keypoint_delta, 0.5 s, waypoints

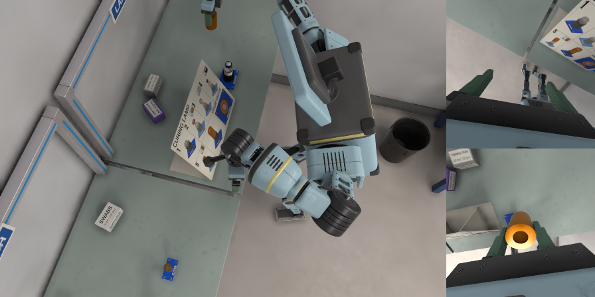R -54 1197 1123, 0 100 -1, 23 1 97, 51. L 37 1122 410, 0 100 0, 0 0 100, 110. Base. Camera 1521, 0 92 40, 100 0 0

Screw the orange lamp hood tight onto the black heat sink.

R514521484541499513460499491 L500500500 B500500500
